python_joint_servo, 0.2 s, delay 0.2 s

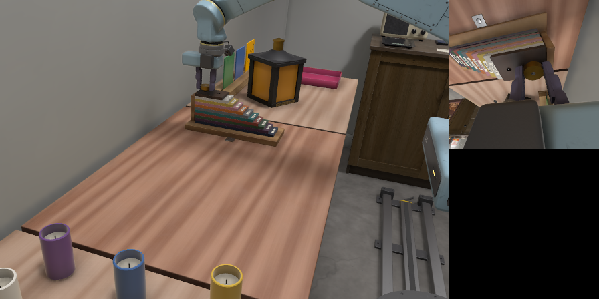R joints 7 65 6 53 -26 74 -114, 746 -57 122, 0 1 -100, 100 2 0, 27. Torso joints 540. Base. Camera 357 951 459, 28 -85 -44, -94 -34 5
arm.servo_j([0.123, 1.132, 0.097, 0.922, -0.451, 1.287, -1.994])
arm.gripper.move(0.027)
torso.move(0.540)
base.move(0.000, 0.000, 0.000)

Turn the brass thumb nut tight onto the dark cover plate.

arm.servo_j([0.041, 1.149, -0.074, 0.883, -0.286, 1.317, -1.226])
arm.gripper.move(0.017)
